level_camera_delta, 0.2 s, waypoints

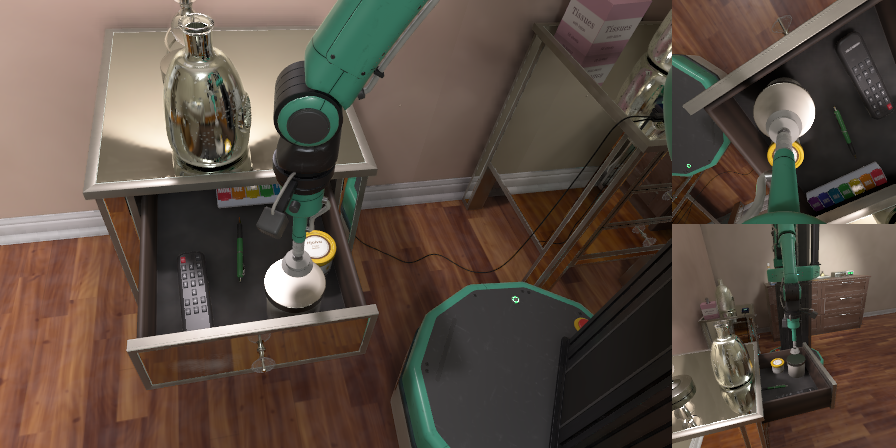R 4 569 404, 0 100 0, -97 0 25, 40. Camera 696, 8 76 65, 99 -10 0

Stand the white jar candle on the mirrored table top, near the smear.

R500500500500500500500
